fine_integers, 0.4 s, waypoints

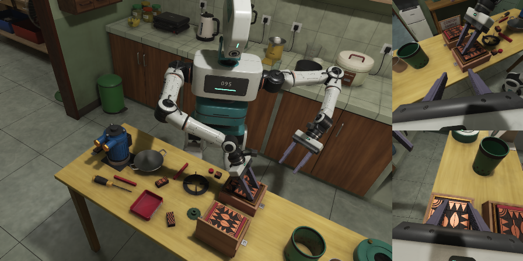R 503 163 91, 25 52 -82, 90 -44 0, 59. L 393 319 160, 52 -52 -67, -71 -71 0, 66. Base. Camera 1266 -99 1056, -76 -1 -65, -8 99 7
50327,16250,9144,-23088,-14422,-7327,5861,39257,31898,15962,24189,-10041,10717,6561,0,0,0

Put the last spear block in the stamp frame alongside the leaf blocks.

50331,16229,8846,-23091,-14430,-7337,7361,39238,31879,15971,24189,-10042,10720,6561,-1,-2,-3
